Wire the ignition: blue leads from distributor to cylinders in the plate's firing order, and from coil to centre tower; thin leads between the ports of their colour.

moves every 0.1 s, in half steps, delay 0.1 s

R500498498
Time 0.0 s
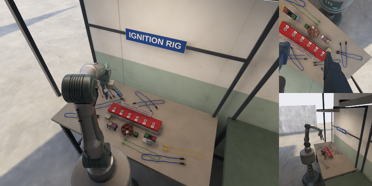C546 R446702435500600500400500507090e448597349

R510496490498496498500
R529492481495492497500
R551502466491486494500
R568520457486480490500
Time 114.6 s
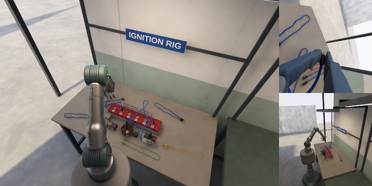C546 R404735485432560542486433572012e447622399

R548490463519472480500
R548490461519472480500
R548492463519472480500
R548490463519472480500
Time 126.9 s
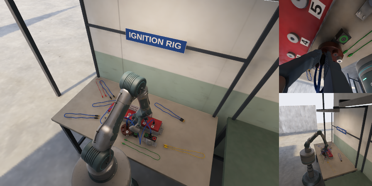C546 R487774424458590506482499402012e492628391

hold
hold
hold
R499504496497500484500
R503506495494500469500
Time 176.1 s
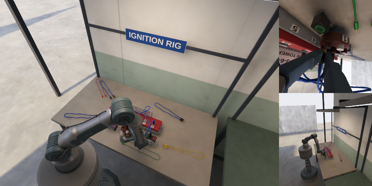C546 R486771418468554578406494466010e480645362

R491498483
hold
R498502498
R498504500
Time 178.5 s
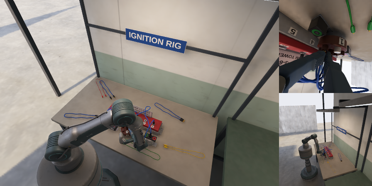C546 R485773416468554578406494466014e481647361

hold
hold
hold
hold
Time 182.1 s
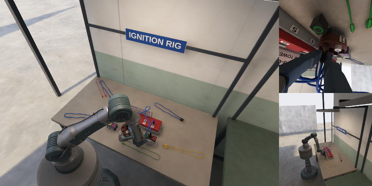C546 R485771417471559575406497466012e477641363

R498500498
R498500498500500500500
hold
hold
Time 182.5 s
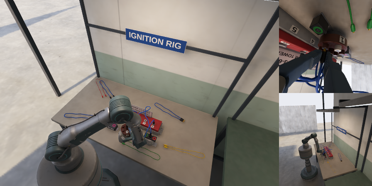C546 R485772417471558576406497466012e479643362

hold
hold
hold
hold
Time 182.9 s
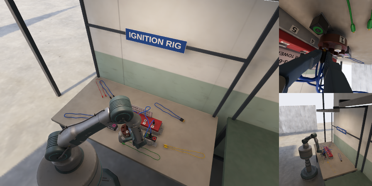C546 R485772417471558576406497466012e479643362

hold
hold
hold
hold
R497504496485498495500
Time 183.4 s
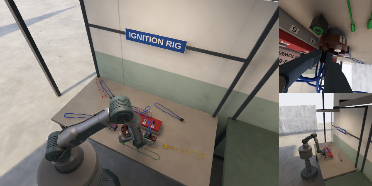C546 R485772417471558576406497466012e479643362

R499508494470498489500
R499510492461498487500
R500508490461500487500
R500508490461500487500
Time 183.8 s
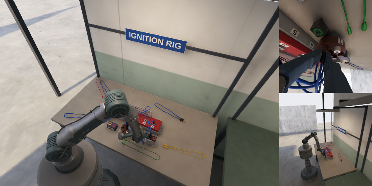C546 R485773417474573563406497466012e474637366

R498508490461498487500
R498508490461498487500
R501510492463498486500
R499516494476500490500
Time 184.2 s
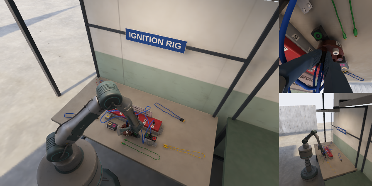C546 R485774415481589542406496466012e465630373

R498522498489500496500
R498524498
R498524498
hold
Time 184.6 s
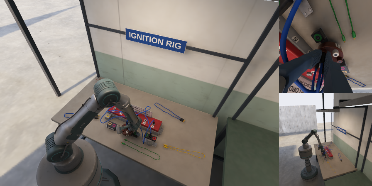C546 R485775415484592536406497466012e463629376

R496522501
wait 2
R496514501
R496508499
R496500499
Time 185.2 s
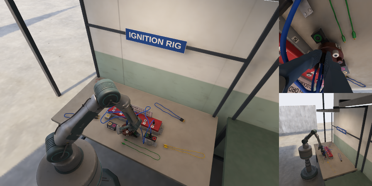C546 R485775415484592536406497466012e463629376

R496496499
R498494498
hold
hold
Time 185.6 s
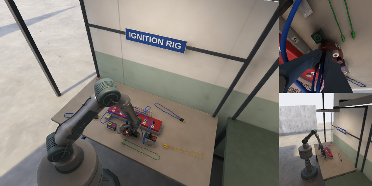C546 R485775415484592535406496466012e462628376

R498496498
R498498498500500500510
R498498498500500500507
hold
hold
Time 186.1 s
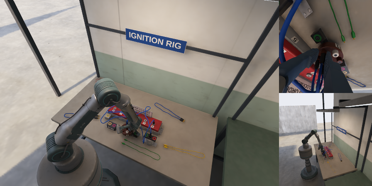C546 R485775415484593534406496466022e462628376

R498498498
R497490496
R495480495
R497468492
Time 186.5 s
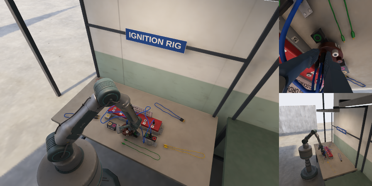C546 R485774415484592534406496466019e462628376

R499458492
R499448494
R498442498
R498432498497498496500
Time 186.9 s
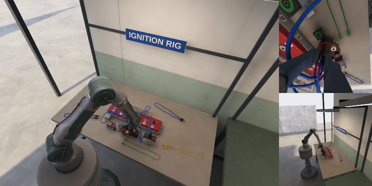C546 R485766414484593534406496466019e457622373

R498424498493498495500
R499424496491496494500
R499434496489496494500
R500460498493496495500
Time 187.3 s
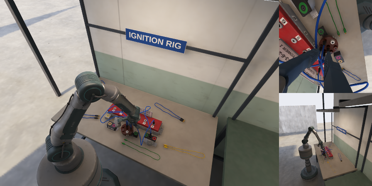C546 R485751413487595530406498465019e446613369

hold
R500498498
hold
hold
